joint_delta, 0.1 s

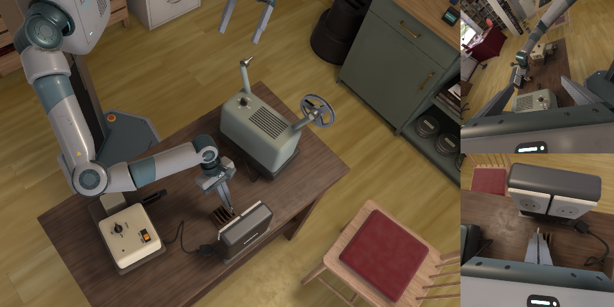R joints 48 47 -52 94 -141 84 72, 708 -413 98, 39 -21 -90, -57 -82 -5, 2. L joints 75 26 -46 90 -71 86 -61, 615 -1 466, -15 -79 -60, -85 41 -33, 128. Torso joints 853. Camera 757 -965 1429, -6 49 -87, 97 24 7

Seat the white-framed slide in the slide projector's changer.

R474611525603609431365499
